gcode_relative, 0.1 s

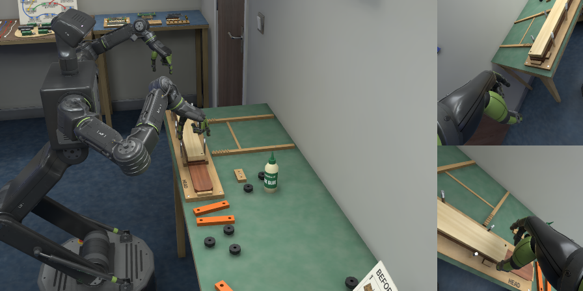R 441 -204 135, 2 0 -100, 100 4 2, 61, tips 15 -3 124, 18 97 126, 5 48 98, -10 40 66, -22 39 60. L 371 439 151, 1 0 -100, -84 55 0, 49, tips 15 -3 125, 15 -90 126, 6 -44 74, -10 -40 66, -21 -39 60. Base. Camera 276 -1684 916, 15 86 -48, 99 -17 0

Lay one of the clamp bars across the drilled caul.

T1 G91 G1 X0.0 Y0.0 Z0.0 A0.0 B0.0 C0.0 S96.0
T1 M100 (index) 1.1 1.9 -0.5
T1 M100 (middle) 0.6 8.7 1.1
T2 G91 G1 X0.0 Y0.0 Z0.0 A0.0 B0.0 C0.0 S48.7
